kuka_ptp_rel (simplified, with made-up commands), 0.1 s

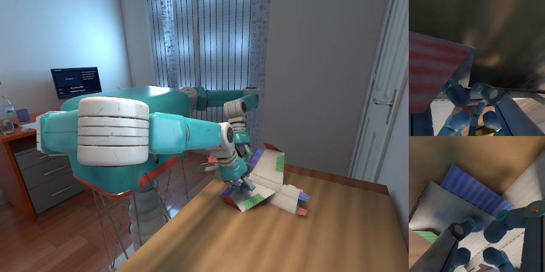R joints 104 39 -93 111 84 -48 31, 424 19 840, 18 40 -90, 36 82 43, 5, tips 0 1 122, 19 0 91, 0 19 91, -20 0 91. L joints 75 62 -64 136 72 -69 -34, 388 121 854, 28 -37 -88, 61 78 -13, 6, tips 0 0 123, 19 0 91, 0 -20 91, -19 0 91. Torso joints 318. Base. Camera 615 -522 1220, -48 81 -34, 87 50 -3

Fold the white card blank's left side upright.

R: GRIP(32.6)
L: GRIP(0.3)
